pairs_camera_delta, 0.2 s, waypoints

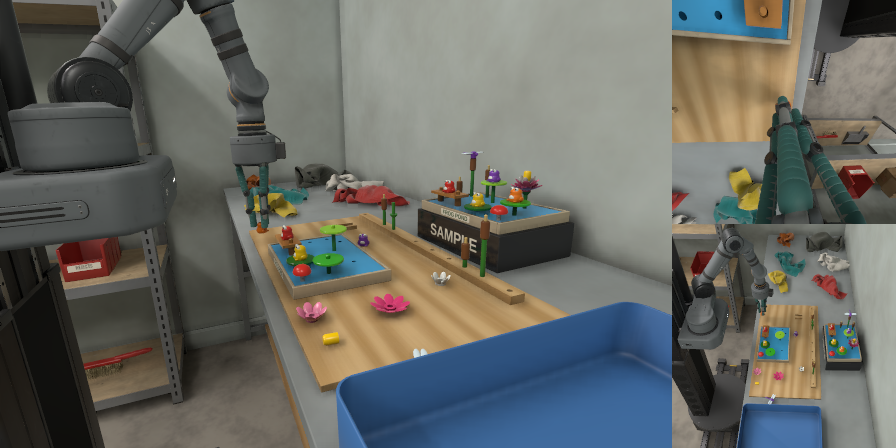R -178 -7 888, 5 96 26, -41 26 -87, 20. Base. Camera 279, -5 -96 -26

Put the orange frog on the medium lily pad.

position x=+17 y=-14 z=-34 rotation rx=-0.8 ry=-15.9 rz=-4.3 grip=-6 | base forward=+0 left=+0 turn_left=+0.0
